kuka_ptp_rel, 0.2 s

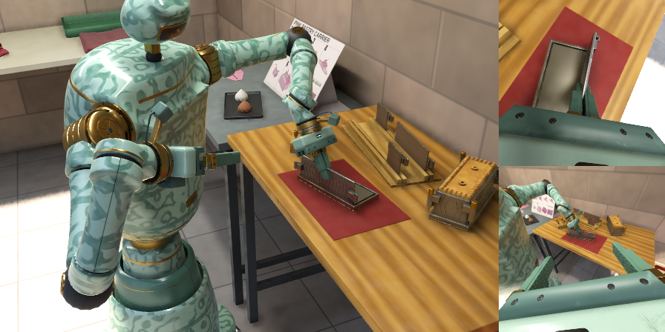R joints 42 46 26 121 -100 122 -73, 375 -279 333, 23 91 -35, 96 -16 22, 110. L joints 107 55 -111 130 -143 64 42, 481 166 64, 47 -27 -84, -48 -88 1, 2. Torso joints 273. Base. Camera 797 -1020 799, -36 79 -50, 92 40 -4

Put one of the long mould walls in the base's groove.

R: PTP_REL {A1 -0.02, A2 0.00, A3 0.05, A4 0.03, A5 0.02, A6 0.01, A7 0.01}
L: PTP_REL {A1 -0.06, A2 0.03, A3 -0.03, A4 0.12, A5 -0.17, A6 0.05, A7 0.12}
L: GRIP(0.0)
